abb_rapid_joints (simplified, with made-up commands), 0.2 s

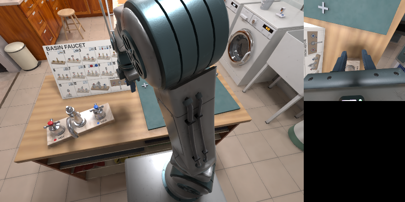R joints -57 14 -41 115 11 54 80, 449 148 195, 1 1 -100, -94 -35 -1, 37. Torso joints 539. Base. Camera -4 136 681, 58 -11 -80, -19 -98 0
MoveAbsJ [-56.5,13.7,-40.7,115.4,11.2,53.8,79.5], v10, fine, tool0;
g_MoveTo 37.1;
Set_torso [538.6];
Set_base [0.0,0.0,0.0];

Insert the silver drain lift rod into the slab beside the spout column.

MoveAbsJ [-50.8,13.6,-42.5,116.9,11.3,53.0,68.7], v300, fine, tool0;
Set_base [0.0,0.1,0.0];
